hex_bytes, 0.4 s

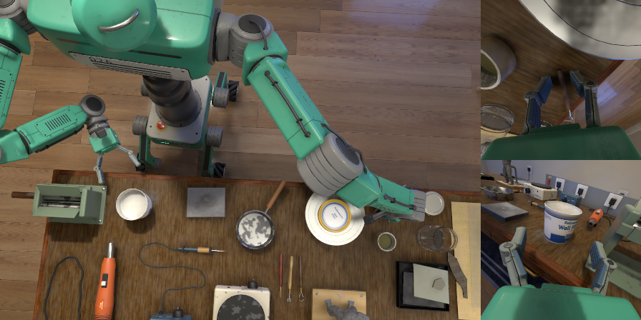R -355 1120 148, 44 9 -89, -90 0 -44, 100. L 436 1170 45, 0 100 0, -62 0 78, 34. Camera 1182, 1 99 17, 100 -1 0

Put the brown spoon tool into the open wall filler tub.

8008007FF8008008002307F980C8008037F67F6CBE
